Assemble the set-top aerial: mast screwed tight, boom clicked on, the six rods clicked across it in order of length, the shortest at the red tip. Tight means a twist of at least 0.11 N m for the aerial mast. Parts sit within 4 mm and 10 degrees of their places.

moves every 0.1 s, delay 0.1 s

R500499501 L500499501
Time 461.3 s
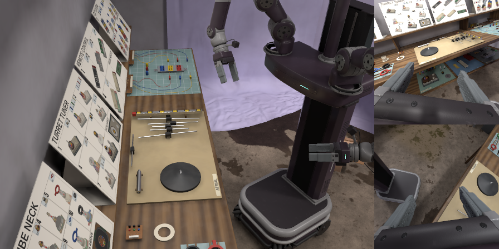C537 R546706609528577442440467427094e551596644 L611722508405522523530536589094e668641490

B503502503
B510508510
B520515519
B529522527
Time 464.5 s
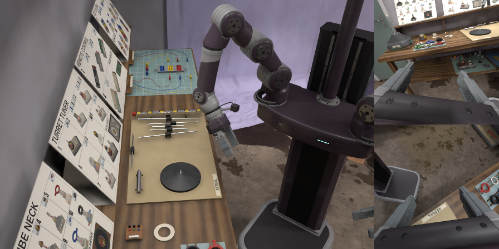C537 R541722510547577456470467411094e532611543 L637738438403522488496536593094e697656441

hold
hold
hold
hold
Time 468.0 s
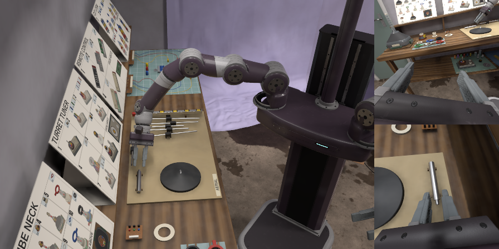C537 R451753521492577436402483491025e503658561 L637740439403522488496536593094e696658441

R502509480500499500500
R501510483
R500511488
R499509491
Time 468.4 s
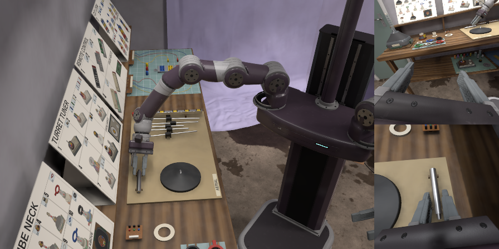C537 R451758513493577436402483490025e502663556 L637740438403522488496536593094e696658441

R500506494
R500503497
hold
R501499501
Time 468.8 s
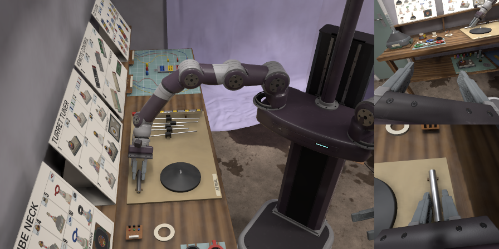C537 R451761510493576436402483490025e502666554 L637740439403522488496536593094e697658442

R501499501500500500475
hold
hold
hold
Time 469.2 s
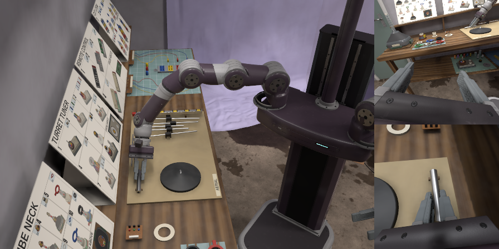C537 R451761511493576436402483490017e502666554 L637740439403522488496536593094e697658442

hold
hold
R499493501
R502487503501499501500
R511480505504497502500
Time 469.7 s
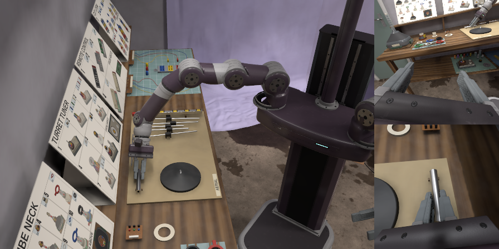C537 R451759511493577436402483490017e502665554 L637740439403522488496536593094e697658441

R521475506509494504500
R530474507515490509500
R537476509520486513500
R535479508521483515500
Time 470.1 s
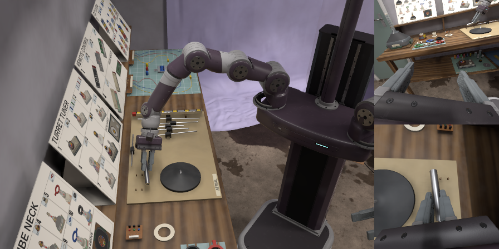C537 R461749514490585449406475476017e507648552 L637740439403522488496536593094e697658442

R530482507519482515500
R524485506517483516500
R519487505515484515500
R515490504513485513500
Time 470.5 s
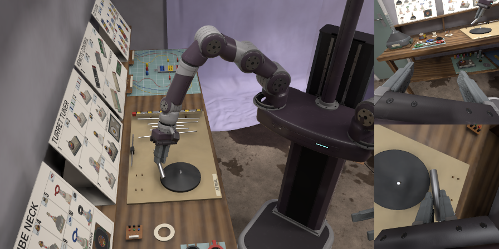C537 R473742516477593470424464446017e518630545 L637740438403522488496536593094e696658441

R512492504511487511500
R511493504510488511500
R511494504509488511500 L501499501
R511494504510486512500
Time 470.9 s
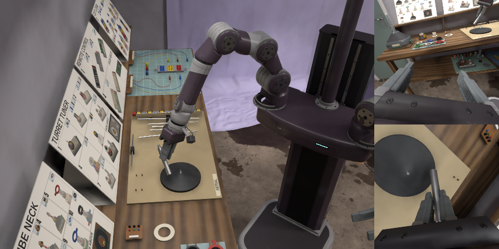C537 R477738517465591480444462426017e529626543 L637740438403522488496536593094e697658441

R511494504511485513500
R511495503512483513500
R510495503512482514500
R508496502510483512500
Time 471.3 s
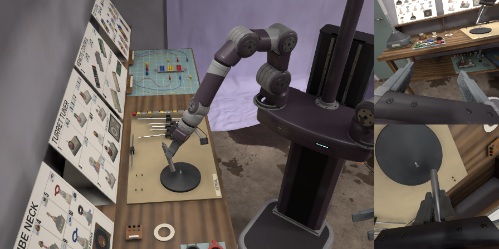C537 R482736518451586485472468410017e546630545 L637740438403522488496536593094e697658441

R506498502508486509500
R505499502507488508500
R505498501507488509500
R507498501508485511500e502495499
